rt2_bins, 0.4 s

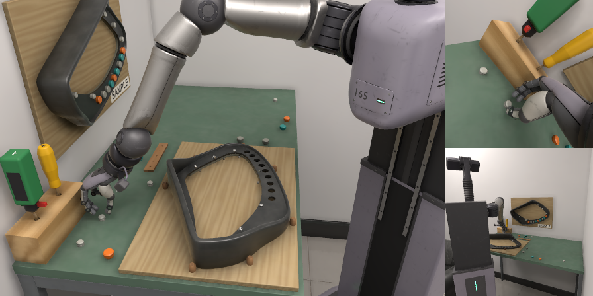R 580 -322 30, 0 0 -100, 76 -65 0, 20, tips 13 23 105, 20 56 105, 5 55 105, -9 34 55. Base. Camera 714 426 583, -46 -74 -49, -85 53 -1

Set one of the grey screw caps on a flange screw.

0 128 128 118 128 128 128 194 128 128 128 128 128 128 128 128 128 128 128 128 128 128 128
